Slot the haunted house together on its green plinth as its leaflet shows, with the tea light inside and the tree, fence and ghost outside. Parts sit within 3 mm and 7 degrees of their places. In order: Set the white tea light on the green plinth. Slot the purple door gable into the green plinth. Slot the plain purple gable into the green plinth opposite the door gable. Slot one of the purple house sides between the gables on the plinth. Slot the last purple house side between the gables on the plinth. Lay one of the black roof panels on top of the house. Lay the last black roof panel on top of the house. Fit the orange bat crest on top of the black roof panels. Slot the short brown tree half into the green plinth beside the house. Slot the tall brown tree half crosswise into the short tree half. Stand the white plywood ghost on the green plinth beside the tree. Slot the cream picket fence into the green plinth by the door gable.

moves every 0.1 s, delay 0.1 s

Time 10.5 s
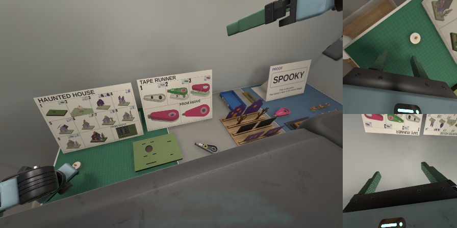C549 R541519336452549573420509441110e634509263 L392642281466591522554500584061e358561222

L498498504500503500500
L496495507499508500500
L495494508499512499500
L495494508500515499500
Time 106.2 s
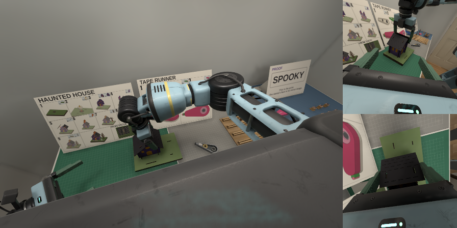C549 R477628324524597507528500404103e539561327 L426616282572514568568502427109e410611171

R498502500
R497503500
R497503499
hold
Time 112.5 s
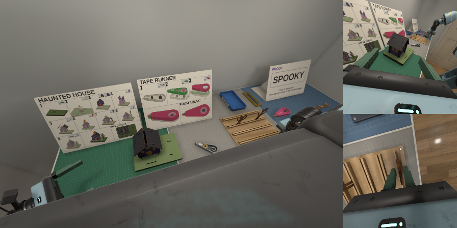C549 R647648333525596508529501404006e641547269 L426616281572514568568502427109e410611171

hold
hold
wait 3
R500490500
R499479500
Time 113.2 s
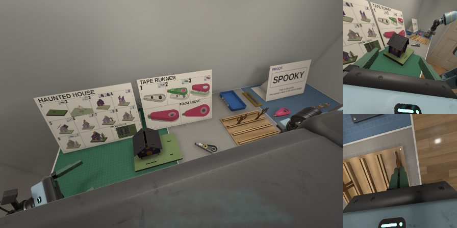C549 R647648333525596508528500404003e641547268 L426616281572514568568501427109e410611171

R494469502501499501500
R487464503502497501500
R475463505502494501500e503498483
R464466507503490501500
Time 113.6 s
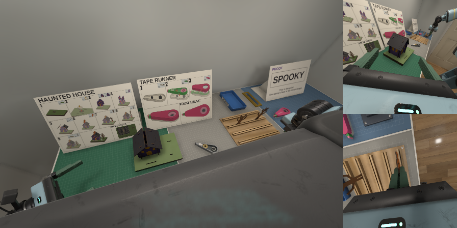C549 R643634334524596511531503405003e643544261 L426616281572514568568502427109e410611171

R456471509504488501500
R452477510504488501500
R449481510504487501500
R448483510503487502500
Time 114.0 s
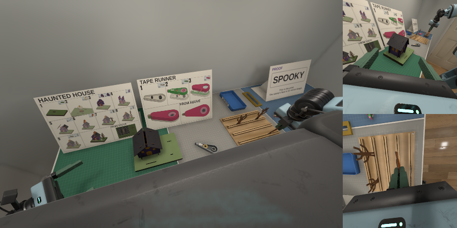C549 R623622338520596521548509413003e643544261 L426616281572514568568502427109e410611171

R448485509503487502500
R447486509503486501500
R447487508503486501500
R446488507502487501500
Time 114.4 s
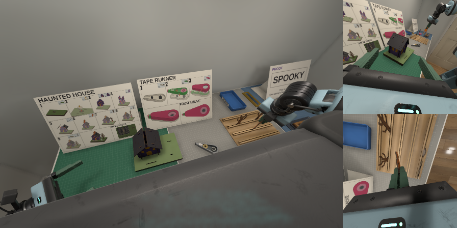C549 R603616341515595528562513423003e641545267 L426616281572514568568502427109e410611171

R447489506502487501500
R446490506502486501500
R446491504501486501500e484502536
R446491502500486501500
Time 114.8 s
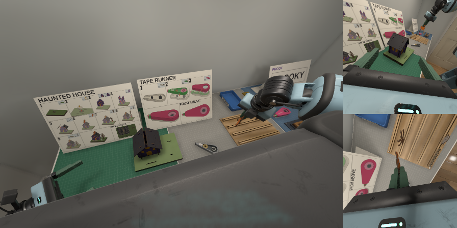C549 R576610344506594533578516440003e635547285 L426616281572514568568502427109e410611171

R445491501501486500500
R445493499500486500500
R446493497500486501500
R446493496500486501500e469498536
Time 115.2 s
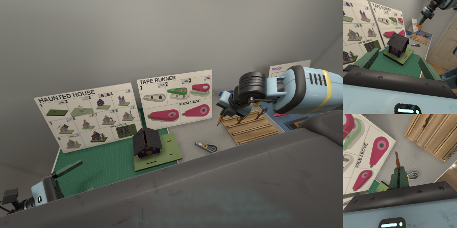C549 R552606344499594534589517458003e624548302 L426616282572514568568501427109e410611171

R446494494500486500500e465496536
R447494492500486499500
R446494490501486499500
R446495489500487498500
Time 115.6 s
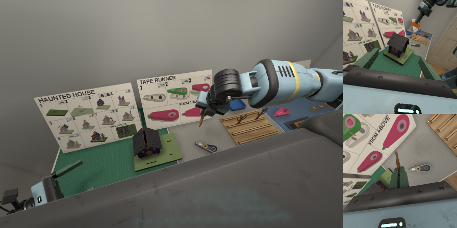C549 R528604341492594534596516478003e607547317 L426616282572514568568502427109e410611171

R448495488500487498500
R448495486500487498500e450495524
R448495485500487497500e447493521
R449496484499487496500
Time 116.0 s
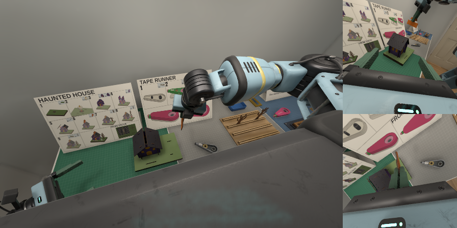C549 R508602336489594532599513495003e591546326 L426616281572514568568501427109e410611171

R449496483499487495500
R450497483499488495500
R451499483499488495500
R454502483498489495500
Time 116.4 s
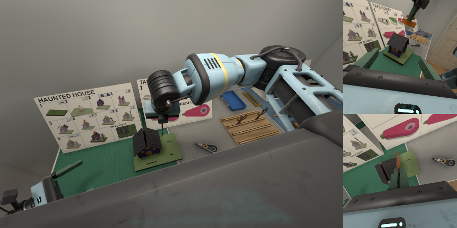C549 R486600329491595529599505514003e566544331 L426616281572514568568501427109e410611171

R465510487499491497500
R477517491499494498500
R490521496
R497521499500499500500
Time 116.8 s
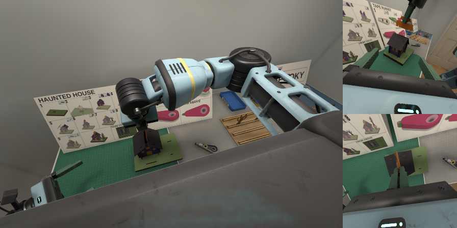C549 R469605323493596526596499527003e547547330 L426616281572514568568501427109e410611171

R500516500
R500509500
R500504500
R500503500
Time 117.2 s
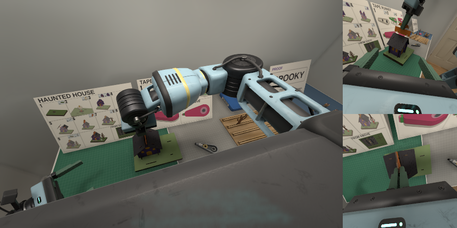C549 R469611322493596526596500528003e547549330 L426616281572514568568502427109e410611171

hold
hold
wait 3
R499501501
R498502502501501500500
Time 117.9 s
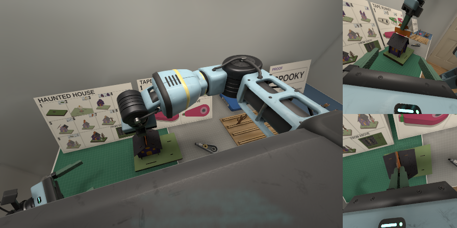C549 R469612322493596526596500528003e547550330 L426616281572514568568501427109e410611171

R499503501
R500503500
R500503500
R500504500
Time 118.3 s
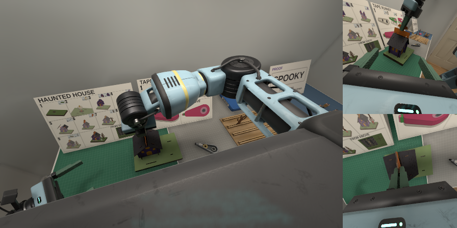C549 R469613323493596527596499527003e546551330 L426616281572514568568501427109e410611171

R500505500
R500506500
R500506500
R500507500
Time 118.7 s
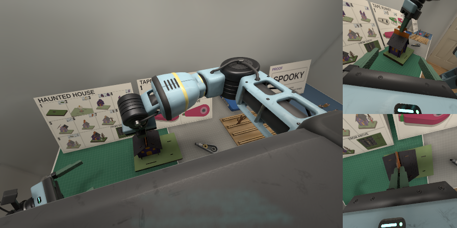C549 R469615323493596527596499527003e546551330 L426616281572514568568502427109e410611171

R500507500
R500507500
R500504500
R500502500
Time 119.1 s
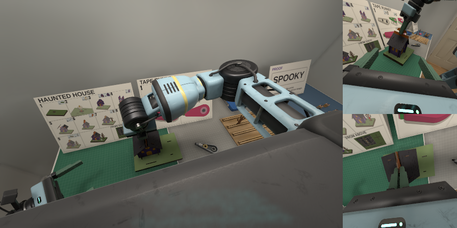C549 R468618323493596527596499527003e546553330 L426616281572514568568502427109e410611171

hold
hold
R500501500500500500514
hold
hold
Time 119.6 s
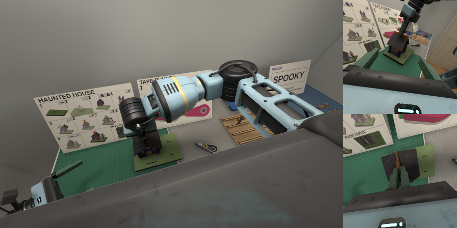C549 R468618323493596526596499527014e546553330 L426616281572514568568501427109e410611171

hold
R500494498
R501483496
R503472494
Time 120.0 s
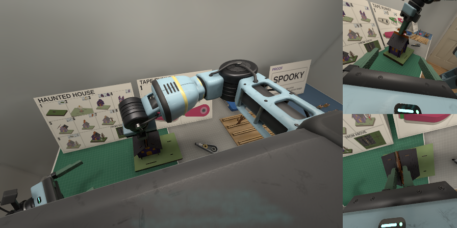C550 R469615322493596527596499527017e546552330 L426616281572514568568501427109e410611171

R505467492500501501500
R513471497500504502500
R526479505501507504500
R538488513502511507503
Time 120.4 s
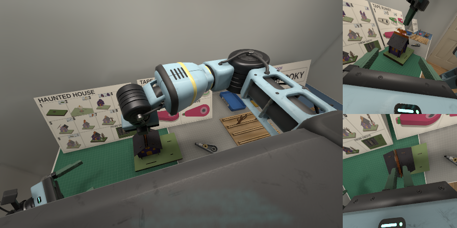C549 R475603321491596528598503522017e553545331 L426616281572514568568501427109e410611171

R546496518501514508500
R550500520501515508500
R550502520501515507500
R550503520501516507503
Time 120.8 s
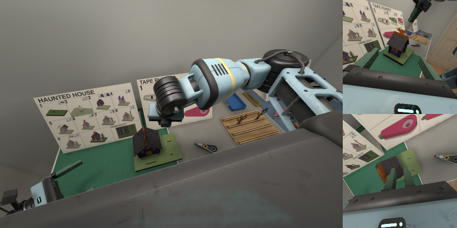C550 R493602328486594532599514503020e572546330 L426616281572514568568502427109e410611170

R550504521501516506500
R550505520500516505500e553501477
R551506519500516504500e549500474
R552507519500517504504e547501471
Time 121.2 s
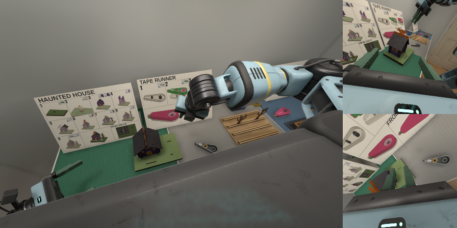C549 R518604339486592537594523476023e603548320 L426616282572514568568502427109e410611171

R551508518499517503500
R551506518498517503500
R552507518497517503500
R552508517496516503500
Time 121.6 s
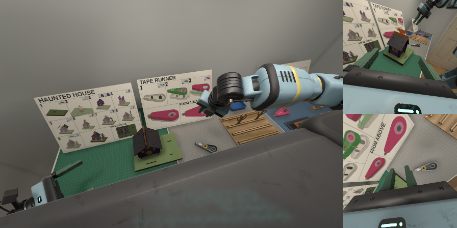C549 R541607347491593537584527452027e620549306 L426616282572514568568502427109e410611171

R552508516495516503500
R551507516494517503500
R551507515493517503500
R550508514492516504500
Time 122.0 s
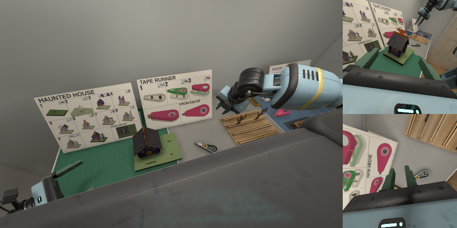C549 R564611354495595530567525430027e630548294 L426616282572514568568502427109e410611171

R548508514491515504500
R546507513489515504500
R544507512488514504500
R542508511488513503500
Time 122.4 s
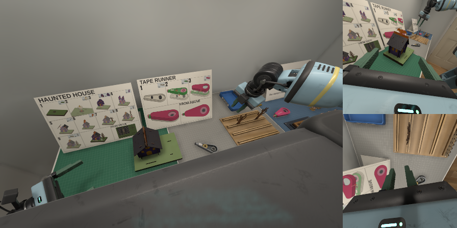C549 R584614360493599515548516414027e633548289 L426616282572514568568502427109e410611171

R541509510487513503500
R536512509488512503500e494500510
R530517508489511502500
R521519506492508501500
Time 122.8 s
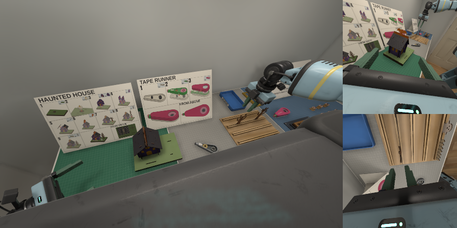C549 R599619364490600500533503406027e631549292 L426616282572514568568502427109e410611171

R509522501
R501518499
R499510499
R499504500500500500500
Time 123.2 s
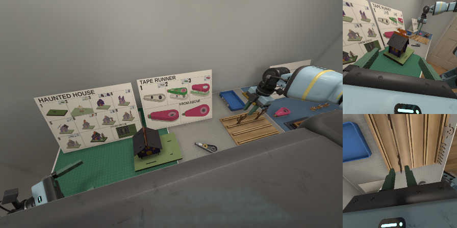C549 R602627364489599495528498404027e629551295 L426616282572514568568502427109e410611171

hold
hold
hold
R499511500
R498522500
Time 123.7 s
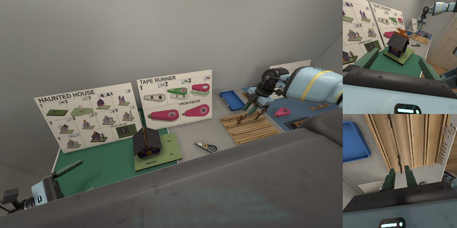C549 R602628364489599495528498404027e628552296 L426616282572514568568502427109e410611171

R497528499
R497529499
R498527499
R498522499
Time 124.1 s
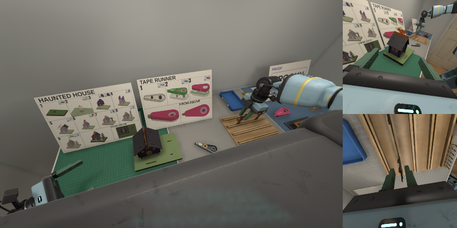C549 R601640364489599495529498404027e626556299 L426616282572514568568501427109e410611171

R499512499
hold
R500500500
R500500500500501500473
hold
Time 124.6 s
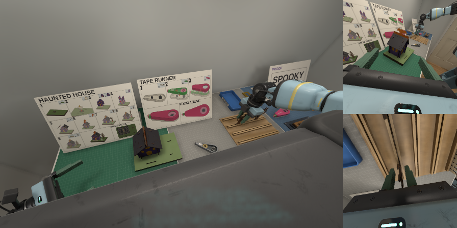C549 R601645364489599495528498404027e625557299 L426616282572514568568502427109e410611171

hold
hold
hold
hold
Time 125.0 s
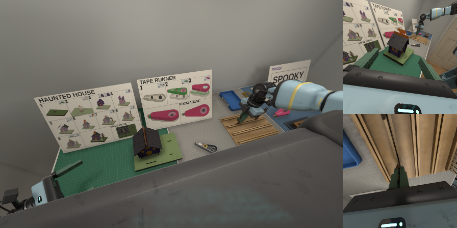C549 R601645364489599495528498404003e625557299 L426616282572514568568502427109e410611171

R500490500
R498479500501500500500
R493471500503500499500
R487469498506500498500
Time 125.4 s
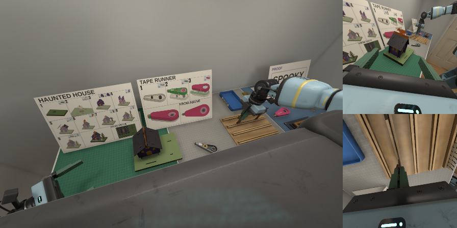C549 R599637364490599497528500404003e627554297 L426616282572514568568502427109e410611171

R474472495511500497500
R463477493515499496500
R456482492517499496500
R453486491517500497500
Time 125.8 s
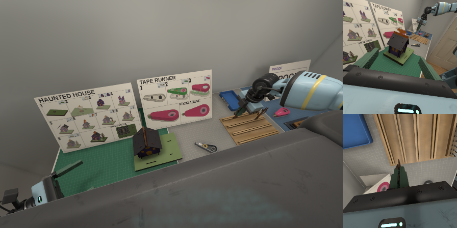C549 R587627361495599515529516406003e631551292 L426616282572514568568502427109e410611171

R451490491515500498500e496499507
R449492490512500499500e490501515
R448494488508499500500e486504520
R448496487506499501500e482506524
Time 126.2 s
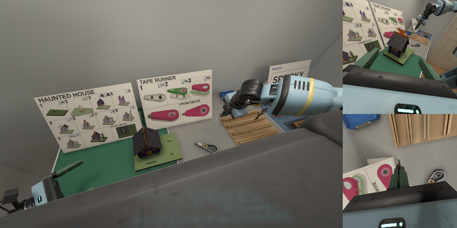C549 R562622356497593536530535411003e628551297 L426616282572514568568502427109e410611171

R448499486503500502500
R448499486500500503500
R448500485497499504500
R448502484494499504500
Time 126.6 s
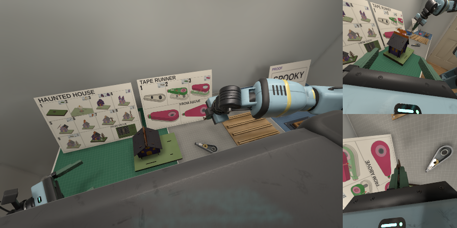C549 R542621351494592538529538412003e620554306 L426616282572514568568502427109e410611171

R449504483491500503500e462506529
R448504483489500503500
R448504483487500502500
R448506482485500502500
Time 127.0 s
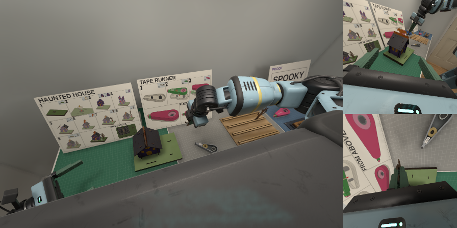C549 R516623342489597522528524407003e598559321 L426616282572514568568502427109e410611171

R450509483485500502500
R454512483485500501500
R466517487488500501500
R480523493493500501500
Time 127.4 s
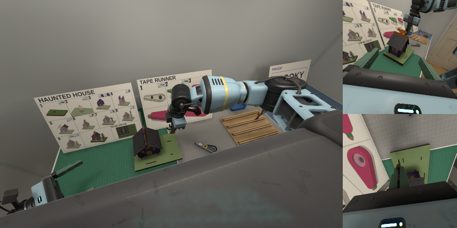C549 R497629335488599500527504404003e580564327 L426616282572514568568501427109e410611171

R491524497497500501500
R498522499e495508499
R501516501
R500509500
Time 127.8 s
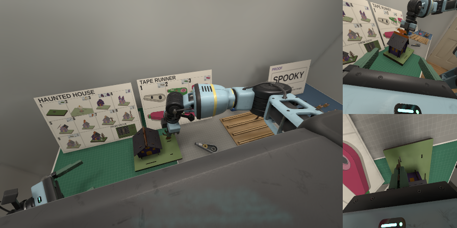C549 R495637334487599498527501404003e577568326 L426616282572514568568501427109e410611171

R500504500
R500503500
hold
hold
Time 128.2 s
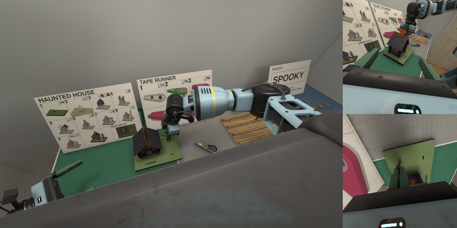C549 R495640334487599498527501404003e577569326 L426616282572514568568502427109e410611171

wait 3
R501501499
R503503498500501499500
R502503498
R501502499
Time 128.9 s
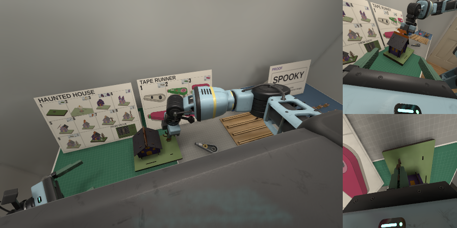C549 R496640334488599498527501404003e577570326 L426616282572514568568502427109e410611171

R500503500
R500504500
R500504500
R500504500
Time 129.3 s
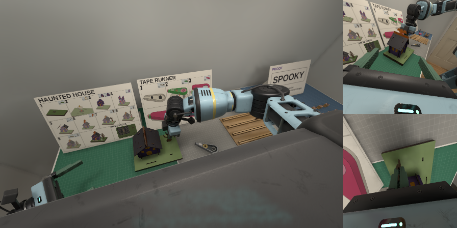C549 R496641334488599498527501404003e577570326 L426616282572514568568501427109e410611171

R500505500
R500505500
R500503500
hold
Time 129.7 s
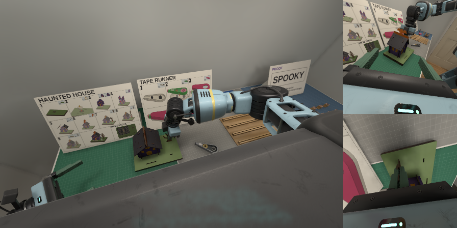C549 R496643334488599498527501404003e577571325 L426616282572514568568501427109e410611171

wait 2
R500500500500500500510
R500500500500500500506
R501498500
R502488501
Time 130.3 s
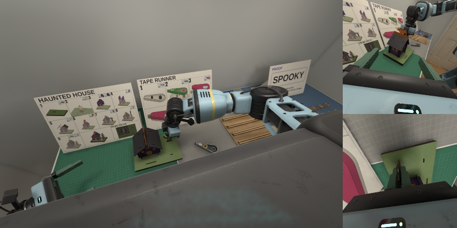C549 R496643334488599498527501404007e577571325 L426616282572514568568501427109e410611171

R503475501
R504466501
R505462501
R505461502
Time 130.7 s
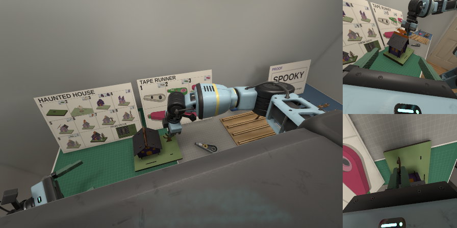C549 R497634334488599498527501404007e579567326 L426616282572514568568502427109e410611171

R509461503501500500500
R521467506506500500500
R534475510511500499505
R545482514514500499500
